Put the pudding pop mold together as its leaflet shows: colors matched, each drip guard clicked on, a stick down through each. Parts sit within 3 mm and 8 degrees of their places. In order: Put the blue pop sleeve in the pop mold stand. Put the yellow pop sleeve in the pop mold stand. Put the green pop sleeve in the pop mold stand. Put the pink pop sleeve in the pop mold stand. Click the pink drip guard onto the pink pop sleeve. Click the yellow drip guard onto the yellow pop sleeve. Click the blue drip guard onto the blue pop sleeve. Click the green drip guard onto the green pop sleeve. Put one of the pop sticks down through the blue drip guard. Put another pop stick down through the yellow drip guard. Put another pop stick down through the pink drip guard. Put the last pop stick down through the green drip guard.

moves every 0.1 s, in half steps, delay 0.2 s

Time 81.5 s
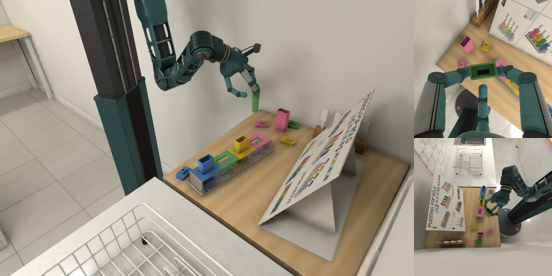C535 R527605465551586492443527423042t500467653i529517652m482511650e456601498

R440502405498546501500i492496498m499500500
R439502403499546503500t500507498i491495497m501499499
R440508405499546503500
R443518408498546501500t500508498i490495497
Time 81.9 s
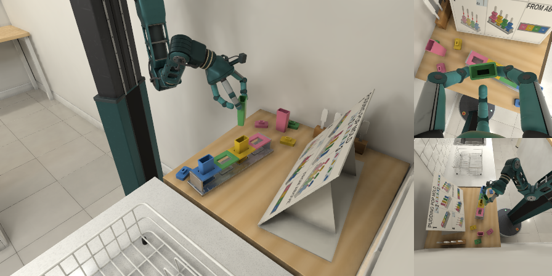C535 R515605445545586476421527445043t500467652i529517652m480511650e453601497

R453546428498544501500i490494497m501499500
R468570449498542501500t500509497
R483574475498534501500
R494560492497526502500
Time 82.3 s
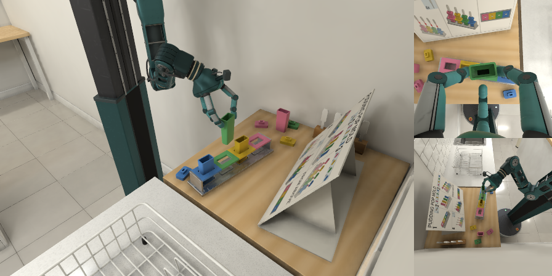C535 R504613429536586464408526472041t500467653i529517652m482511649e450601500

R500536500t500507498i491495497m499500500
hold
hold
hold
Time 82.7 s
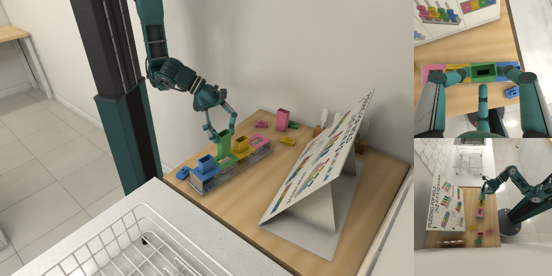C535 R504621428530586459405525483042t500467652i529517652m482511650e449602506

R501510502499510498500
R505518504499518498500i490495497
R503530505502514499500
R502534503500508500500m501500500
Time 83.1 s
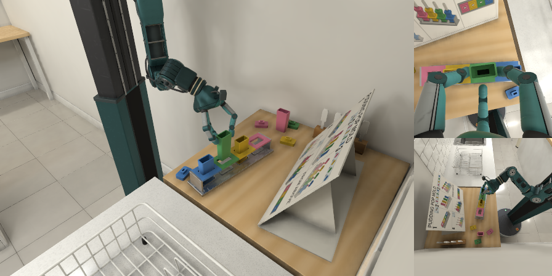C535 R504623428528586457404526488042t500467652i529517652m481511650e448602509

R500538500
R500538500500500500500i490495497
R500534500
R500528500
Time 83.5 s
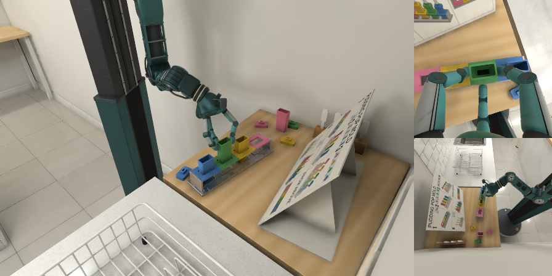C535 R504631429527586456404526492041t500467652i529517652m482511650e446602511

R500522500
R500516500i491496497m499501500
R500510500
Rt500506498
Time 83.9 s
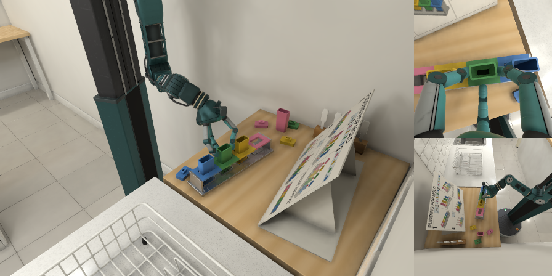C535 R504636429527586456404526492041t500467652i529517652m482511650e446602512

Rt500507498i490495497
Rt500508498i489494497m502499500
Rt500507498i491496497m502499499
Rt500502500i497499500m501500500
Rt500499500i501500500m498501500
Rt500499500i501501500
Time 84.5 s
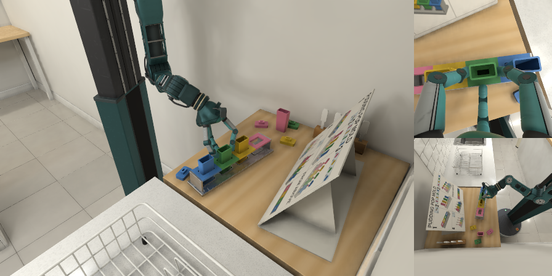C535 R504636429527586456404526492041t500467652i529517652m482510649e446602512

Rt500498500i502501500m497502501
Rt500498500i502501500m497502501
Rt500494500i505503500m492505501
Rt500495500m489506502
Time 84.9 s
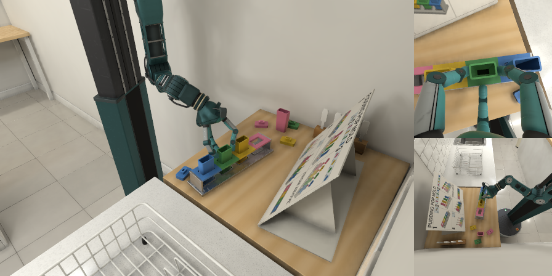C535 R504636429527586457404526492046t500465653i531518652m480512650e446602512

Rt500497500m489506502
hold
R500494500t500499500i502501500m494503501
R501466502500496500500t500497500i504502500m495503500
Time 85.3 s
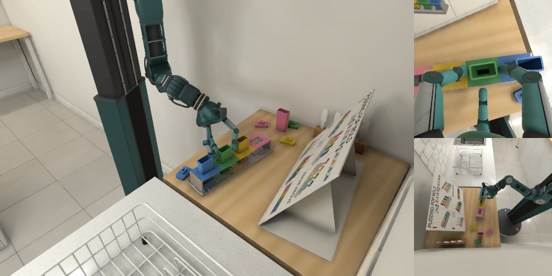C535 R504636429527586457404526492061t500460653i536521652m469518652e446602512

R509440506500488500500i503502500m496502500
R535444530500466500500i501500500
R562468555500446500500i499499500
R579484570500434500500
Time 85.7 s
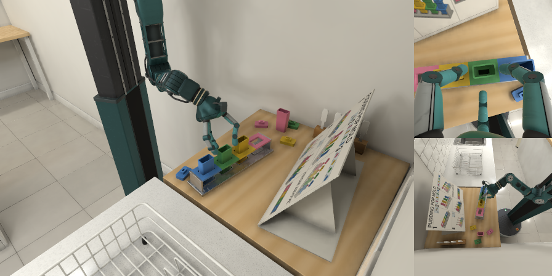C535 R505628430529586458404526486069t500457653i538522652m464521652e447602509

R584494574502430499500
R585496575502430499500
R585498575502430499500
R585496575502430499500
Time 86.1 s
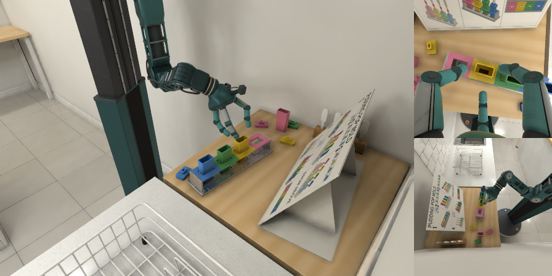C535 R522625444545586475421526444069t500457653i537522652m463521652e452602502

R587496574502430499500
R587496574502430499500
R587498574502432499500
R584498571502434499500
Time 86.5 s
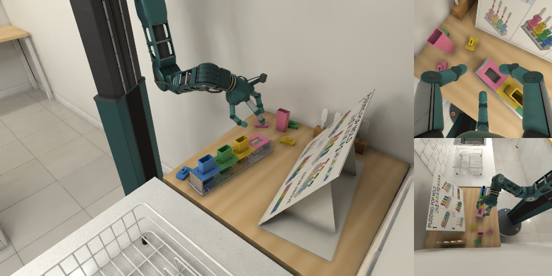C535 R539624460551586499456525414069t500457653i537522652m463521652e463599492

R579496567500438500500
R566496554500448500500
R548498542502462499500
R526498524502478499500
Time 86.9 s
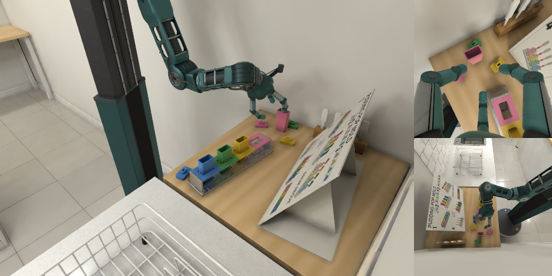C535 R556624475547586522498525403069t500457653i537522652m463521652e480592485

hold
hold
hold
R504526502500498500500
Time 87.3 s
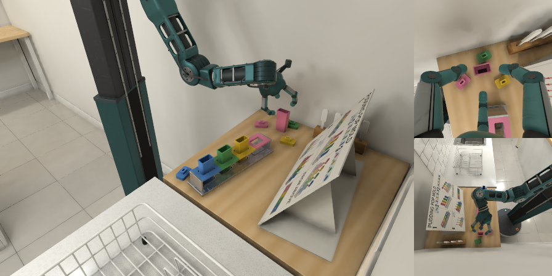C535 R561624479543585528512526404069t500457653i537522652m463521652e484589483

R509554506501496502500
R509564506
R505556504500498500500
R501542502
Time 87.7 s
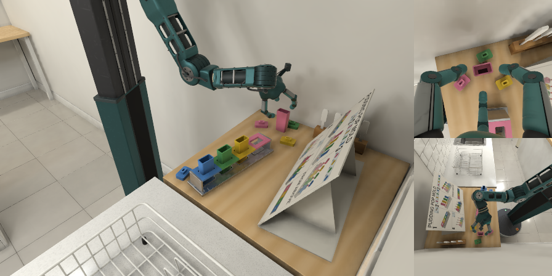C535 R561631480542586530513527404069t500457653i537522652m463521652e485589483

R499528498
R499514498
hold
hold
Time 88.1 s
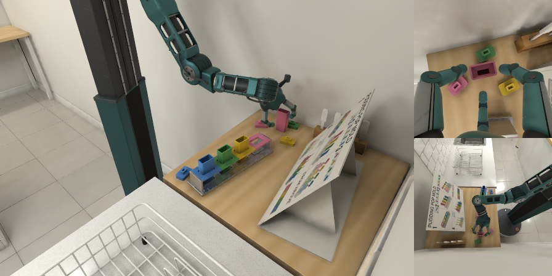C535 R562638480542585530514527405069t500457653i537522652m463521652e485589483

Rt500503500i498499500m502499500
Rt500509500i493496500m507496500
Ri493496500
Rt500504499i495497499m505497499
Rt500502500i499499500m501499500
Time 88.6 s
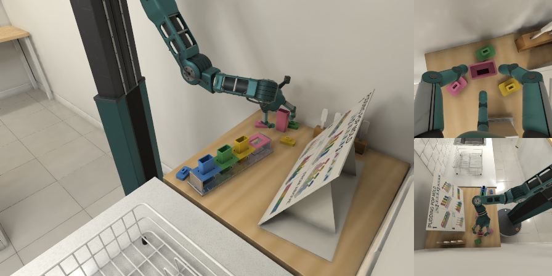C535 R562639480542586530514526405060t500463653i534519652m467519652e485589483

Rt500501500m504498500
Rt500501500
Rt500501500m500500501
Rt500505499i494497499m503499499
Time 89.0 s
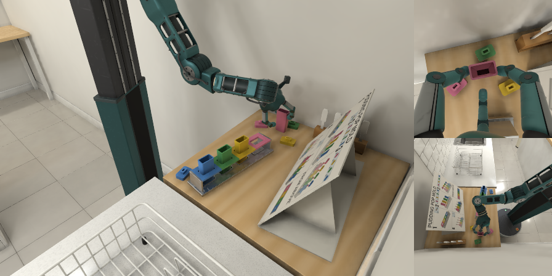C535 R562639480542586530514526405053t500465653i532518652m471517652e485589483

Rt500508497i490494497m507496497
Rt500509497i488493496m509495496
hold
Rt500509498i488493497m505497499
Rm502499500
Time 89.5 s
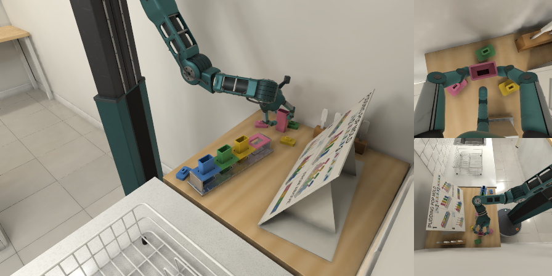C535 R562639480542586530514526405044t500467652i530517652m479512649e485589483

hold
R500496500500502500500
R498476497500514500500
R493454493498528501500
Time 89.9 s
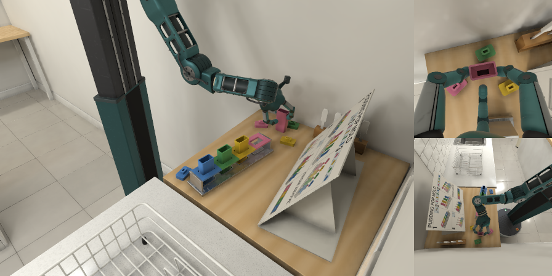C535 R562639480543586530514526404042t500467652i529517652m481511649e485589483

R481446486498546501500
R471448479500560500500
R462454473502568499500
R460456467501568497500
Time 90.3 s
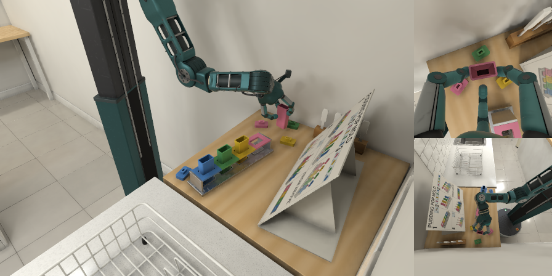C535 R560630478548586518490525404042t500467652i529517652m481511649e475595489

R460460467499568498500
R462462465500568500500
R461468464500568500500
R460478462500568500500
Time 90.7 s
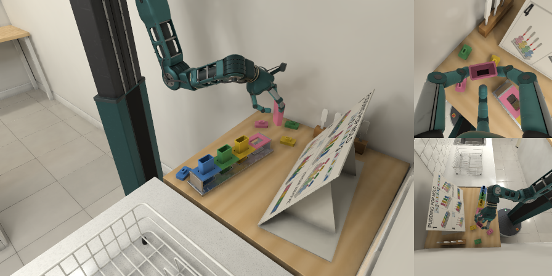C535 R551621470551586494447526419042t500467652i529517652m481511649e462600498

R456494460500568500500
R455508458500568500500
R457518459498568501500
R463520463497562499500
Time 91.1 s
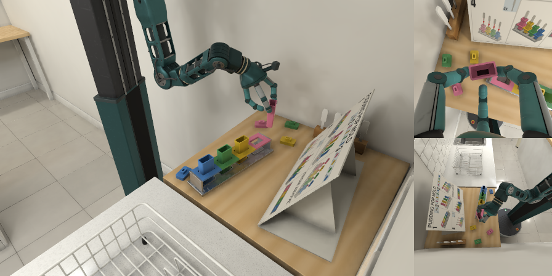C535 R543618462542586471415526454042t500467652i529517652m481511649e454602505

R469516468497552499500
R476512475498538501500
R487506487498522501500
hold
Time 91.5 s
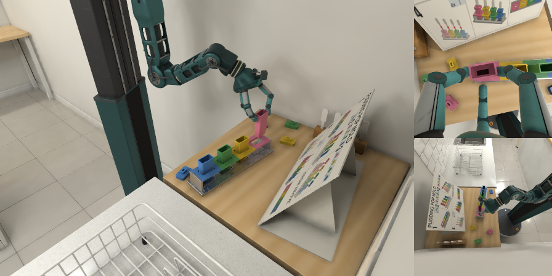C535 R535621454527586456404526492042t500467652i529517652m481511649e449602508

hold
hold
R500518500500498500500
R500538500
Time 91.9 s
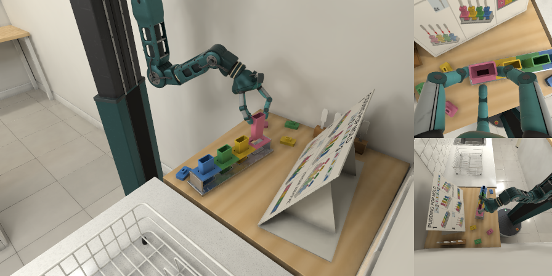C535 R533621453524586454403526497042t500467652i529517652m481511649e449602508

R500548500498498501500
R501546502
R501540502
R500534500
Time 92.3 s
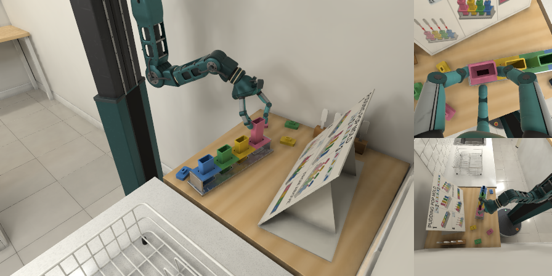C535 R534629453524585454403525496042t500467652i529517652m481511649e447602509

R500528500
R498522501
R498512501
Ri490493496
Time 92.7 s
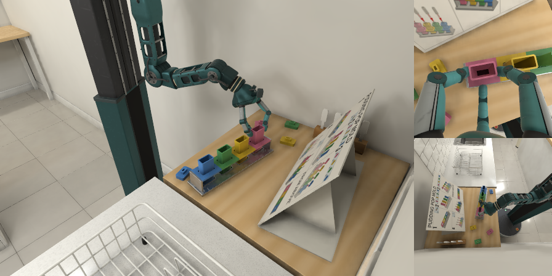C535 R534636453524585454403525496042t500467652i529517652m481511649e445602510

hold
hold
Rt500507498i492495497
Rt500502499i497498499
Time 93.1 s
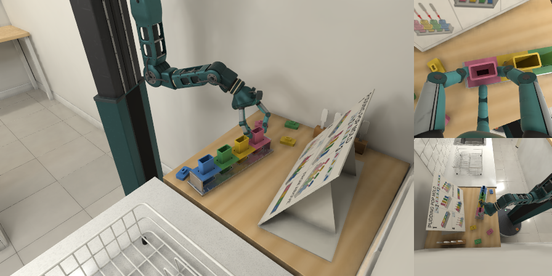C535 R534636453525585454403526496042t500467652i529517652m481511649e445602510

Rt500499500i501500500
Rt500499500m499501500
Rt500498500i501501500m498501500
Rt500498500i502501500m497502500
Rt500495500i505503500m492505501
Rt500494500i506503500m488507502
Rt500497500i503502500m488507503
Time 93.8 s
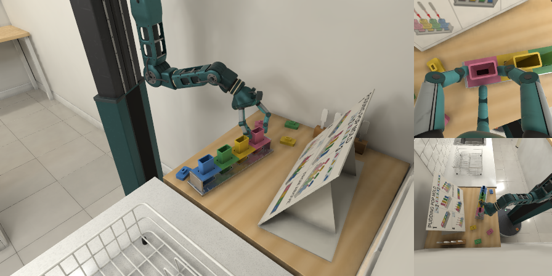C535 R534637453524585454403525496050t500463653i532519652m478513649e445602510

Rt500499500
R500494500t500503500i498499500m499501502
R501468502503496501500m502499500
R503444508505490504500t500506499i493496499m507496499
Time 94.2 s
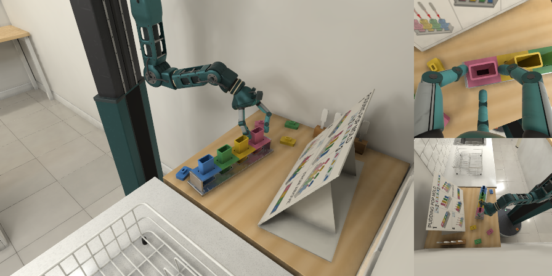C535 R534636453524585454403525496063t500460653i535520652m467519652e445602510

R513446537509474513500t500509498i489493497m512493497
R524464571516456523500t500501500i500500501m500500501
R531482592520446530500i502501501m496503501
R532498597522444529500
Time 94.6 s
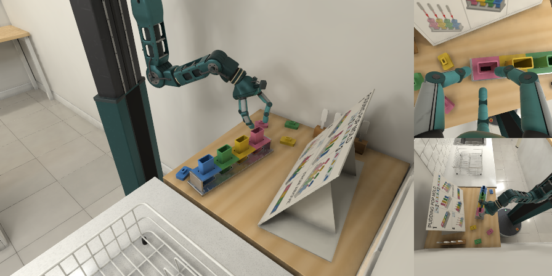C535 R536627460524590464404518481045t500467651i527516651m475514651e451602507

R532520594522442529500
R529540589523442530500
R527554579522446529500
R523558569521450527500
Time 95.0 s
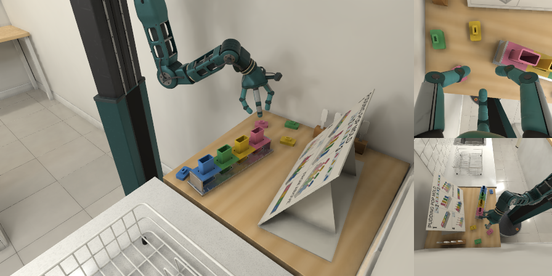C535 R542630480515598485416504445055t500464652i531518652m469518652e463600502

R518550555517458522500
R514536539513470515500
R507520522507484507500
hold
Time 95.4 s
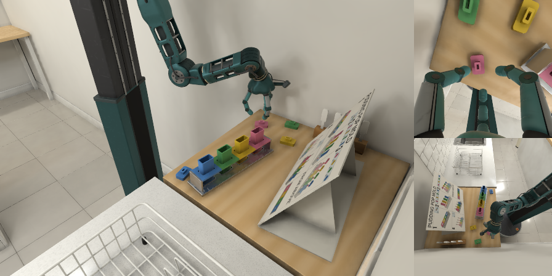C535 R546640492501600499436500423055t500464652i531518652m469518652e473598500

hold
hold
R499522498
R499542498
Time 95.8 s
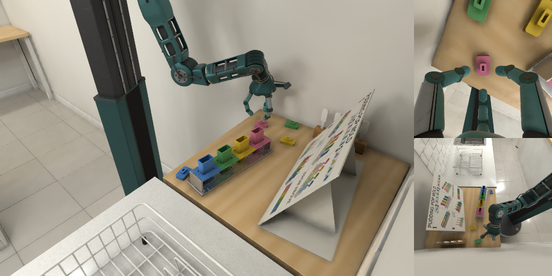C535 R546641493500600500438500422055t500464652i531518652m469518652e474597500

R499548498
R500540500
R500532500
R500522500
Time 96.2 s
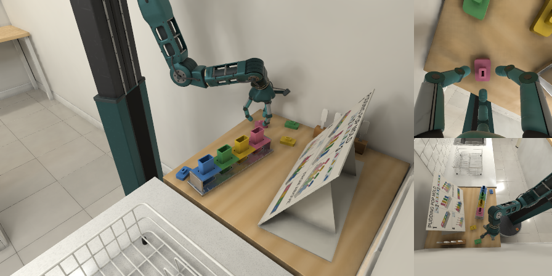C535 R546649493500600500438500422055t500464652i531518652m469518652e472598500

R500510500
R500504500
hold
Rt500503500i498499500m502499500
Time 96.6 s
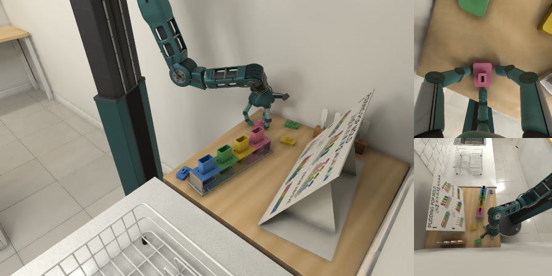C535 R546653493500600500438500422055t500464652i531518652m469518652e472598500

Rt500508500i493496500m507496500
Rt500512500i490494500m510494500
Rt500512500i490494500m510494500
Rt500502499i497498499m503498499
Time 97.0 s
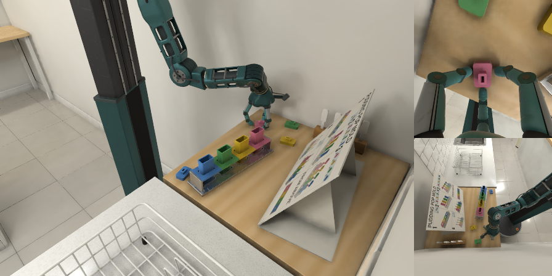C535 R546653493500600500438500422042t500471652i525515652m474515652e472598500

Rt500505497i491495496m508496496
Rt500511495i485491492m514492493
Rt500514494i483490491m515491492
Rm514492494
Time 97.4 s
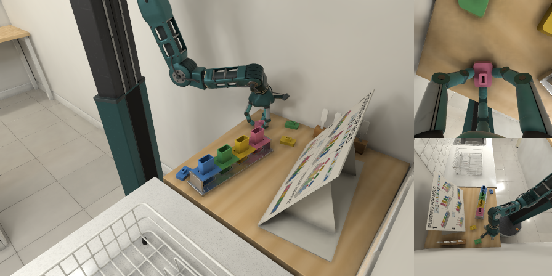C535 R546653493500600500438500422036t500473652i523513652m478513651e472598500

Ri485491493
Ri485491493
Rt500512495i485490493m512493494
hold
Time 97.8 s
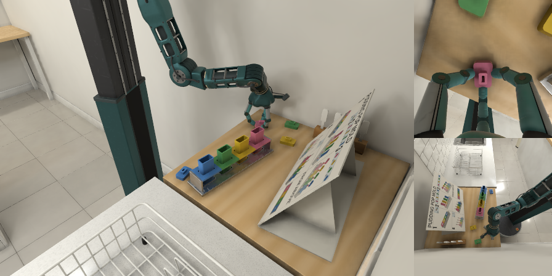C535 R546653493500600500438500422034t500474652i523513651m479512651e472598500

R500496500500498500500
R499480498498484497500
R499462496496466493500
R497456492493444490500i485490493
R495460486488428486500i485490493
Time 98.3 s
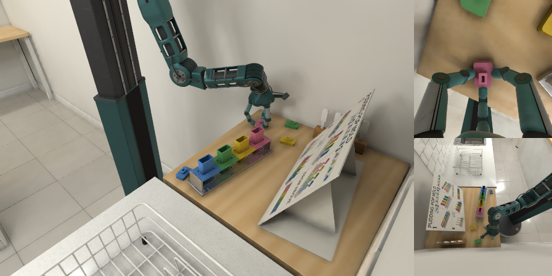C535 R546650493502600499444500417034t500474652i523513652m479512651e473598500

R494464480485422481500i485489493m512493495
R493466476479426476500i485489493
R491466472471436464500i485489493
R488470475462444455500i485489492
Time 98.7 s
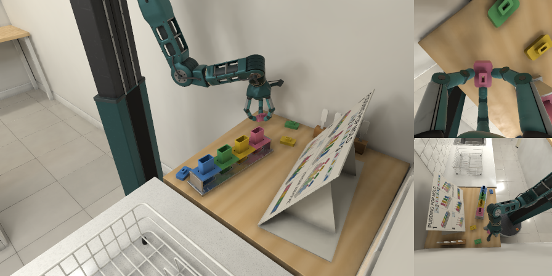C535 R545642489515599494490496401034t500474652i523513652m479512651e473597499

R487472477456444457500i485489492
R490472478451444463500i485489492
R493474478445442472500i485489493
R495476479442440482500i486489493
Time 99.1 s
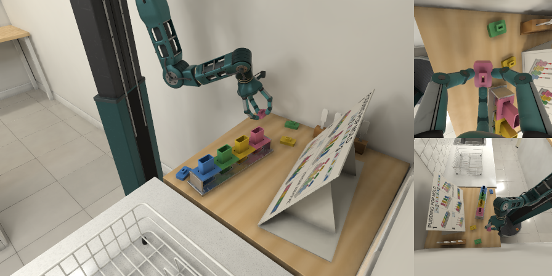C535 R544635484548586482525466409034t500474652i523513651m479512651e461601503

R497478481440440490500i486488493
R497478481440440497500i486488493
R495480482440442504500i486488493
R495480482440442512500i486488493
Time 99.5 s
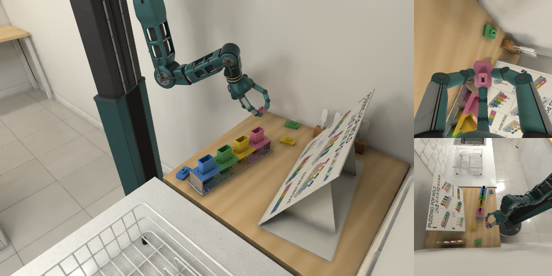C535 R543630479567569475550432447034t500474652i523513651m479512651e455602506

R498480482440442519500i486488493
R498480482441442523500i486488493
R499480481443444527500i486488492
R498480479444446531500i486488492
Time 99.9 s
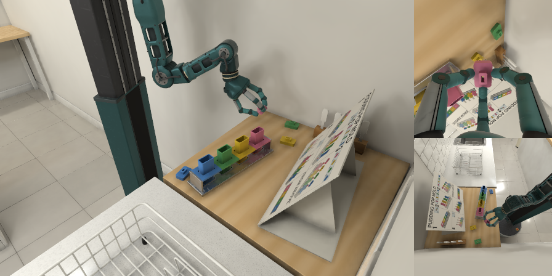C535 R542625475572565476568427504034t500474652i523513652m479512651e455602507

R497480478448446538500i486487492
R496482473454448546500i486487493
R497486468462448555500i486487493
R497494463472450562500i486487493
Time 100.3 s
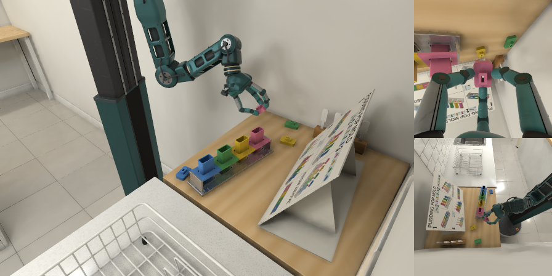C535 R541621471564573477570455555034t500474652i522513651m479512651e460601506

R497498456486450565500i486487492m511492495
R497498453498450564500i486487492m511492495
R496498452507444560500t500513495i486487492m511492495
R495498453513440554500i486487492m511492495
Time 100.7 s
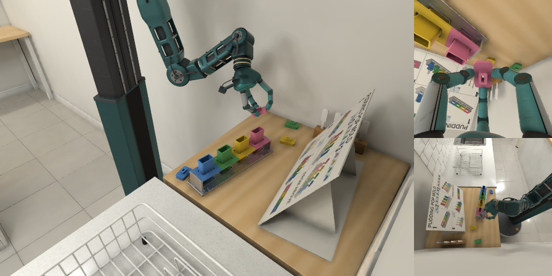C535 R540621463536592483555494583034t500474652i523513652m479512651e475597501

R493498454508432540500i486487492m511493495
R492498460504428527500i486487492m511493495
R491500470501436516500i486486492m511493495
R494498477501450509500i486486492m511493495
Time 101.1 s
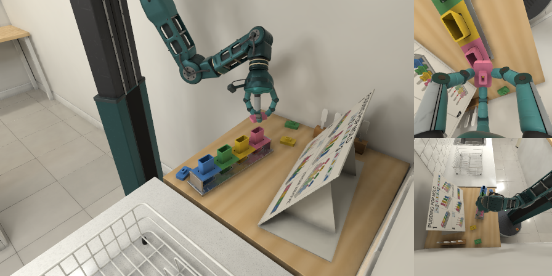C535 R538621454506600498514501599034t500474652i523513651m479512651e482593494

R497500488501472504500i486486492m511493495
R499500496i486486492m511493495
Ri486486492m510493495
Ri486486492m510493495
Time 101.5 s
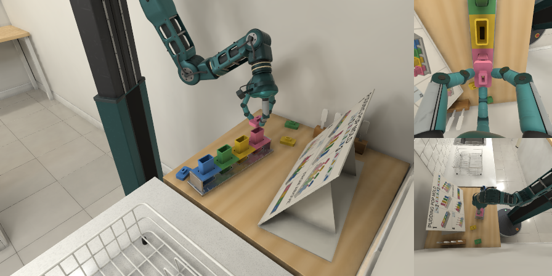C535 R537620450500600500484500599034t500474652i523513651m479512651e482593492

Ri486486492m510493495
Ri486486492m510493495
R500508500i486486492m510493496
R504524502498500501500i486486492m510493496
R505534504t501514494i486486492m510493496
